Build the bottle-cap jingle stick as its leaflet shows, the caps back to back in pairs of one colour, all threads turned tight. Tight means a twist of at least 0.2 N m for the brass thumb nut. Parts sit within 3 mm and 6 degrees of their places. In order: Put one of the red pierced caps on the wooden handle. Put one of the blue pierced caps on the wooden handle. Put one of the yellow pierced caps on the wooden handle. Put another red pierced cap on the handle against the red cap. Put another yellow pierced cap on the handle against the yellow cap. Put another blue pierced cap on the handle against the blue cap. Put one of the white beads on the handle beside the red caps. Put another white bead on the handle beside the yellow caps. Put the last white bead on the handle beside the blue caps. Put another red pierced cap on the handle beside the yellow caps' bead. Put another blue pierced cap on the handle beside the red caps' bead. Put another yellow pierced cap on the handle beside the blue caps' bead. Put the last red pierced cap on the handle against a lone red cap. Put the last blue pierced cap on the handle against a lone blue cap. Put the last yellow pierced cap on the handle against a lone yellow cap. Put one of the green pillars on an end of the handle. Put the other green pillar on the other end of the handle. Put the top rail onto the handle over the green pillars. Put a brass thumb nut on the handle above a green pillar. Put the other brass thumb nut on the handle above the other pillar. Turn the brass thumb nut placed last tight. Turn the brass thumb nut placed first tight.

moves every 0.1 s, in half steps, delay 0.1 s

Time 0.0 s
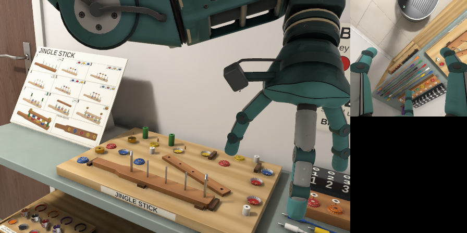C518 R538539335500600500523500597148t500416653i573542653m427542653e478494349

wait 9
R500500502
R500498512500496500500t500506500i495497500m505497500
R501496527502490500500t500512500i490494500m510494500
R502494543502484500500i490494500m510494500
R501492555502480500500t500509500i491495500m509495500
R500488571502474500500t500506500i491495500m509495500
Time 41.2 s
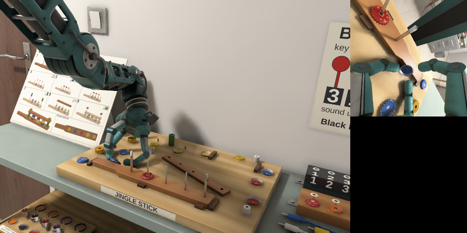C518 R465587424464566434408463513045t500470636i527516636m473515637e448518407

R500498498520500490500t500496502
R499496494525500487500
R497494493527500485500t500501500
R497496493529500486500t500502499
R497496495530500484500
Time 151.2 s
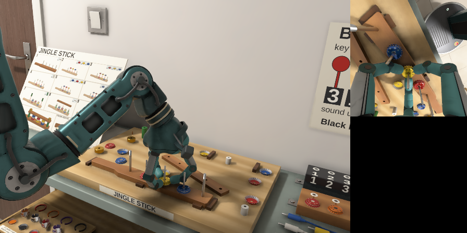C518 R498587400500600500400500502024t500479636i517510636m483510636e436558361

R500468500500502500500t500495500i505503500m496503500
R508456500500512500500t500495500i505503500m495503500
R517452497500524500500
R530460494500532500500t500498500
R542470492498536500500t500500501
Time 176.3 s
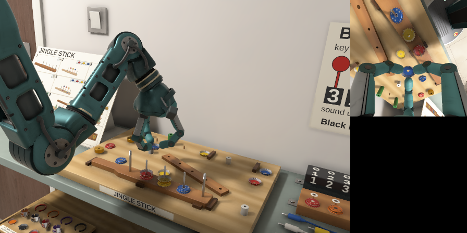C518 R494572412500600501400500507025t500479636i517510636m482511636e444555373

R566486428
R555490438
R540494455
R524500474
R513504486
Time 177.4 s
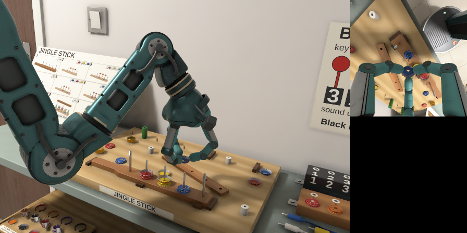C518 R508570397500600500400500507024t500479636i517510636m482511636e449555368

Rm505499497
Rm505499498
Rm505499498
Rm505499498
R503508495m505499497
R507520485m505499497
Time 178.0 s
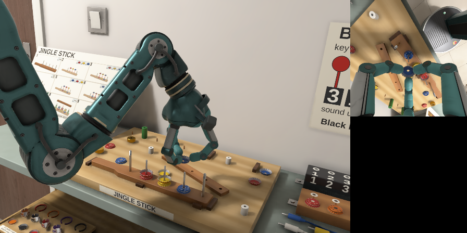C518 R508570397500600500400500507024t500479636i517510636m482511636e449555368

R508526481m505499497
R504520489m505499498
R500512498m505499498
R500510502m505499498
R500512500m505499497
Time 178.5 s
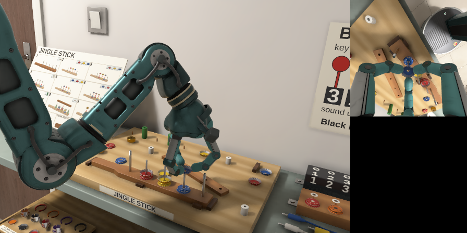C518 R509575394500600500400500507024t500479636i517510636m482511636e447556365

R500514500m505499497
R500518500m505499497
R498524500m505499498
R498528500m505499498
R500528500m505499498
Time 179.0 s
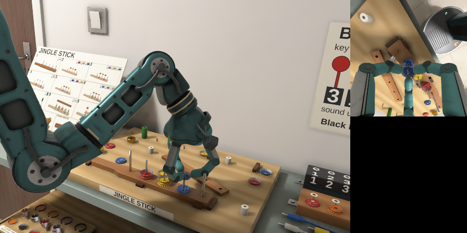C518 R509580394500600500400500507024t500479636i517510636m482511636e444556364

R500524500m505499497
R500516500m505499497
R500508500m505499497
Ri495497498m505499498
Rm505499498
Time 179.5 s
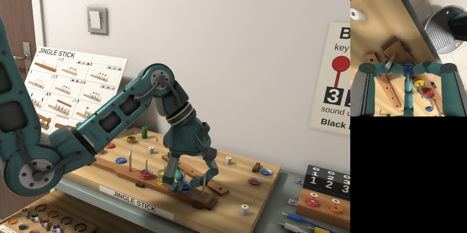C518 R509585394500600500400500507025t500479636i517510636m482511636e442557362

Rm505499498
Rm505499497
Rt500501499i498499498m503500498
R500498500t500500499i500500499m501500500
Rt500499500i501501500m499501500
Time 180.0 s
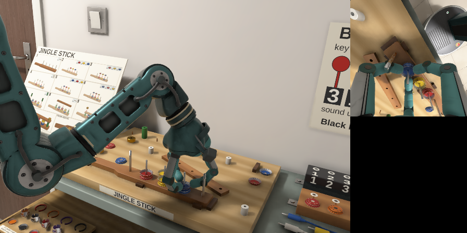C518 R509585394500600500400500507024t500479636i517510636m482511636e442557362

R502496500t500498500i502501500m498501500
R500486500t500497500i503502500m497502500
R500468502t500496500i505503500m496502500
R491456523
R477454554500498500500
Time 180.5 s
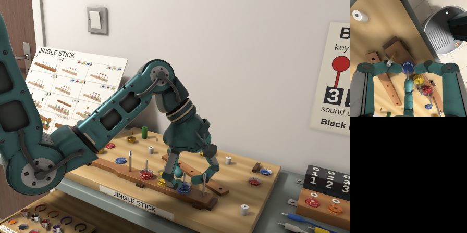C518 R509580394500600500400500508032t500475636i520512636m479512636e445556365

R465468583498494500500
R458490598498494502500
R457508603500494502500
R456512605502494500500
R456512605502494500500
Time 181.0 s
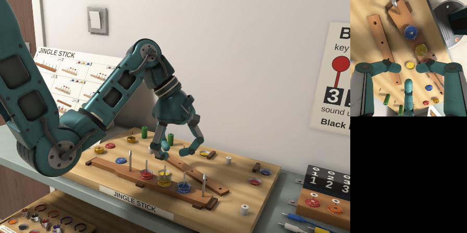C518 R499576418500600499400500503035t500474636i522513636m477513636e446553377

R457514603502494500500
R458516596500494500500
R463518584
R474520560502496500500
R487522532
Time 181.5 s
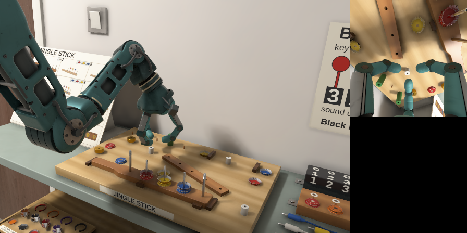C518 R489580443500600499400500498035t500474636i522513636m477513636e445549389

R496518511
R499510504
hold
hold
hold
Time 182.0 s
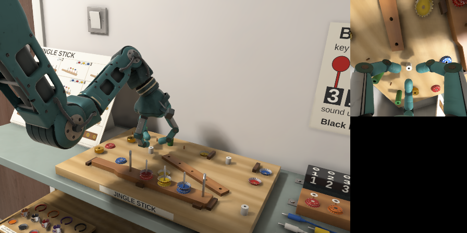C518 R488584445500600500400500497035t500474636i522513636m477513636e444549389

R498508500t500504500i498499500m502499500
R498518500t500502500i499499500m501499500
R498524500t500503499i496498498m504498498
R498524500t500502500i497498500m503498500
R498518498t500501500i499499499m502499499
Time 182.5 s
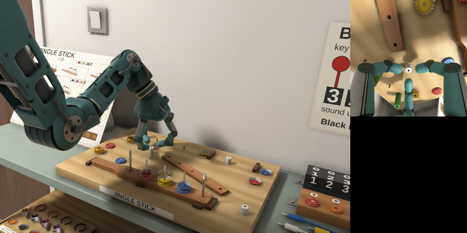C518 R487587445500600500400500497030t500477635i520512635m480512635e443550388

R500510500t500500501i500500501m500500501
R502504500i499500500m501500500
Rt500502499i497498499m503498499
Rt500501500i500500501m500500501
Rt500502499i498499499m503499499
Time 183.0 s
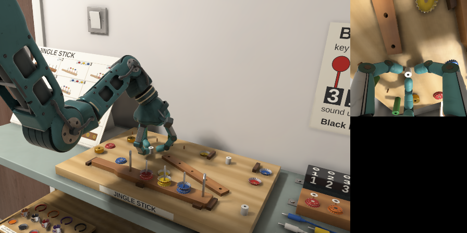C518 R487589445500600500400500497026t500478636i518510635m482510635e443550387

Rt500502501i499500501m501499501
Rt500504501i497498501m504498501
Rt500504501
Rt500504500i496498500m504498500
Rt500504500i496498500m505497500
Rt500504500i496498500
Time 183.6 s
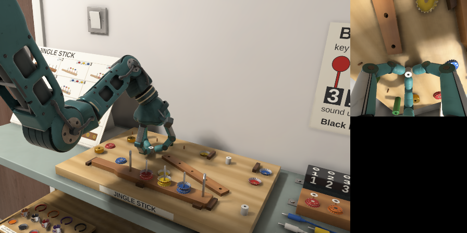C518 R487589445500600500400500497016t500484636i515508636m486508637e443550387

Rt500504500i496498500m504497500
Rt500500499i499500499m501499499
Rt500502498i496498497m504497496
Rt500504496i493496494m507496493
Rt500506496i492495494m509495493
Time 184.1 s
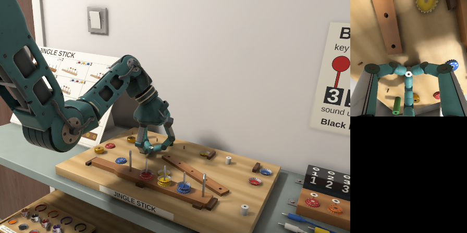C518 R487589445500600500400500497011t500486636i512507636m489507636e443550387

R500498500
R500494500m508495495
R500482498
R500470492
R499464465
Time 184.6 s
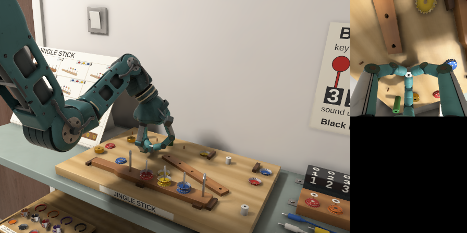C518 R487587445500600500400500497010t500487635i512507635m489506636e444550387

R497464436500498500500
R497466416500496500500
R496466407498496500500
R496470407498496502500
R497472412498496502500
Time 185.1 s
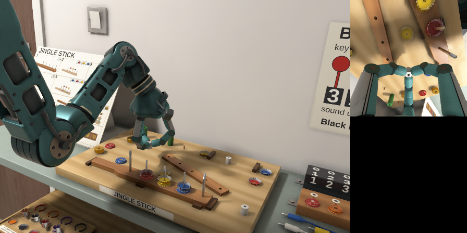C518 R487577426501600500400501495010t500487635i512507635m489506636e441555375

R497476424498496500500
R498480438
R498486459500498500500
R498492477
R500498490
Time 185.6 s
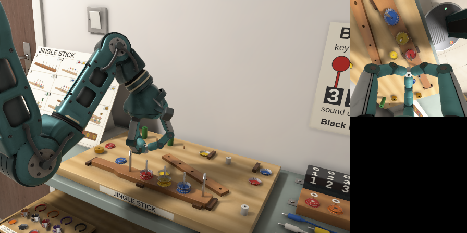C518 R486572410500600501400500492010t500487635i512507635m489506636e438557367

R501498494
hold
hold
R500500500
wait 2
R506506491
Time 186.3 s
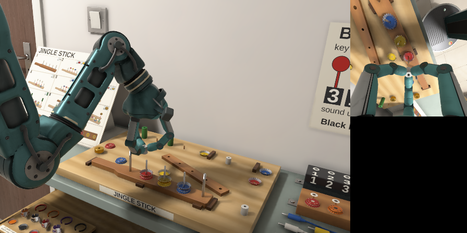C518 R486572409500600500400500492010t500487635i512507635m489506636e438557367

R511512484
R509514487
R503512495
R500510500
R500512500
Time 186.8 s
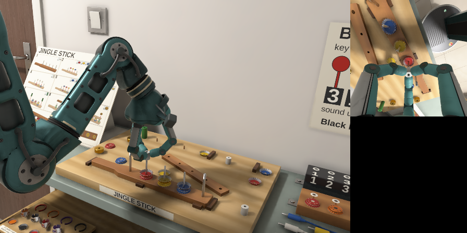C518 R488575406500600500400500492010t500487635i512507635m489506636e437557364

R500514500
R500516500
R500520500
R500526500
R500528500
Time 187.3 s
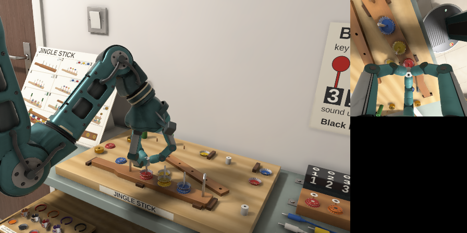C518 R488580406500600500400500492010t500487635i512507635m489506636e435558362

R500526500
R500518500
R500510500
R500504500500500500500
hold
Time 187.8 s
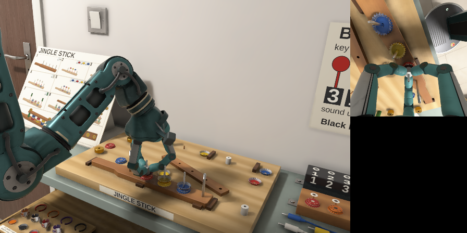C518 R488584406500600500400500492010t500487635i512507635m489506636e434558360

hold
Rt500503499i495497497m506496496
R500498500t500501500i498499499m502499499
R500496500t500499500i501500500m499500500
R500492500t500499499i501501500m499501500
R500478500t500498499i502501499m498501499
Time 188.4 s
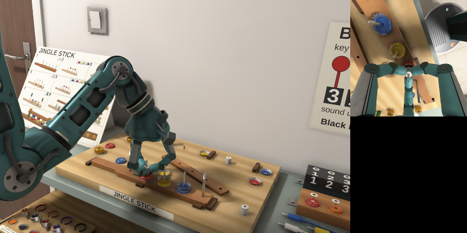C518 R488583406500600500400500492012t500485636i513507636m488507636e434558360

R504462501t500498499i502501499
R522446511t500494500i505503500m494503500
R542442523t500495501
R568464538i503502501
R589494546
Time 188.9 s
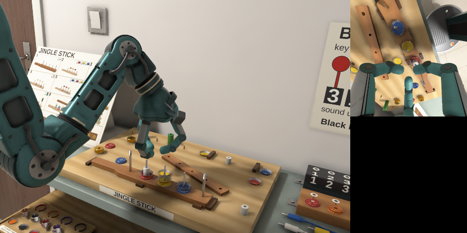C518 R496572411500600500400500492024t500479636i518510636m482510636e444555371

R596514550
R594520550
R594522552
R596522552
R596524552
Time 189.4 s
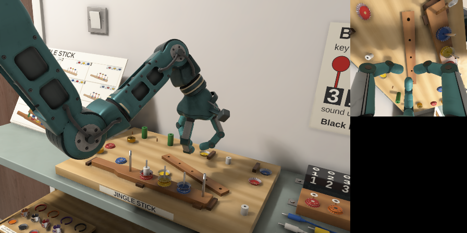C518 R521576424499600499400499492025t500479636i518510636m482510636e460547382

R592524549
R583522543
R568520536
R542520525
R520518512
